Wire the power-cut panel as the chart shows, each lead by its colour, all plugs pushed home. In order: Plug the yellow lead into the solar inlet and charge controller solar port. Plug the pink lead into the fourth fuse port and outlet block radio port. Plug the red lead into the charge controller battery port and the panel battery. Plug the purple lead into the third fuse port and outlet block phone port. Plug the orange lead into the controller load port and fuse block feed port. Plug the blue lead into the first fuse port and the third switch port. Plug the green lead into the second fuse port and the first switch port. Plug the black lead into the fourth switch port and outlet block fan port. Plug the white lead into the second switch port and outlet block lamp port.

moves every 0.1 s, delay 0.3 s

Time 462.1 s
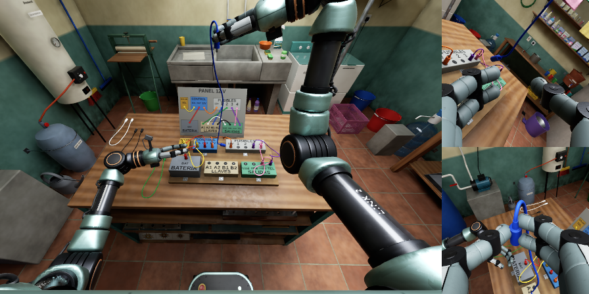C548 R499526359413541529534506594005t500488645i512509647m488510646e550574308 L462620351595503530527442423032t500525646i512476647m488476647e410624254 E500548

L497505501524500508500
L498503500519500506500
L499502499513500504500
L500500499507500503500
hold
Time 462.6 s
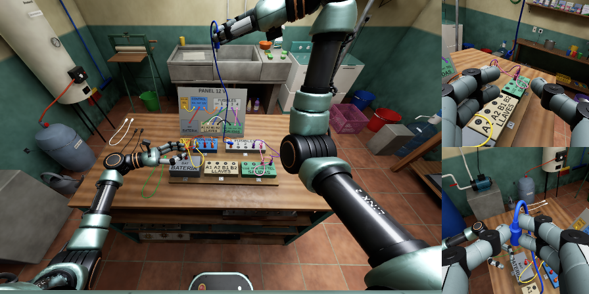C548 R499526359413541529534506594005t500488645i512509647m488510646e550574308 L460623352595503530531487406032t500525646i512476647m488476647e409623254 E500548

L500499499
hold
hold
hold
hold
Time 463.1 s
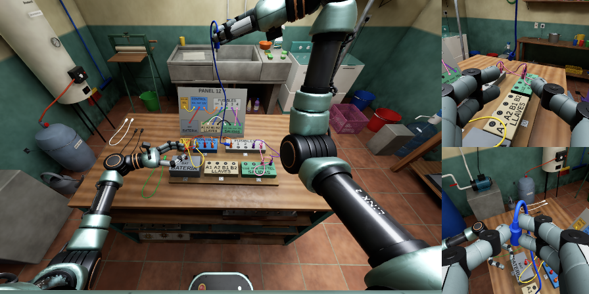C548 R499526359413541529534506594005t500488645i512509647m488510646e550574308 L459624352595504531531500405032t500525646i512476647m488476647e409623254 E500548

hold
hold
hold
hold
hold
